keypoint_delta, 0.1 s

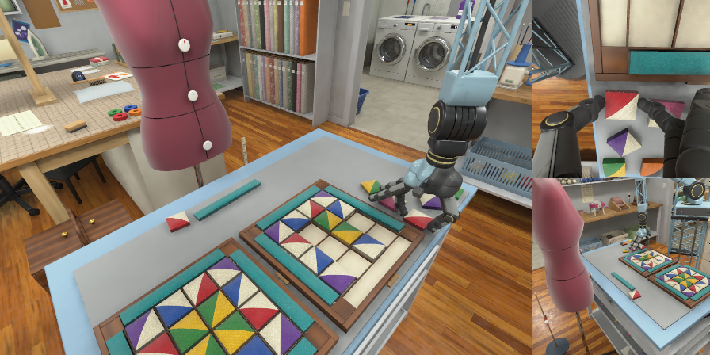R 383 532 529, 0 100 0, -64 0 77, 53, tips 0 -39 176, 30 121 160, 0 38 178, -30 123 158. Base. Camera 563, -3 58 81, 100 5 0

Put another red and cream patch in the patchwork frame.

R500500499490499514511499488t500506500i500503497m500492500r500501500 B500500500
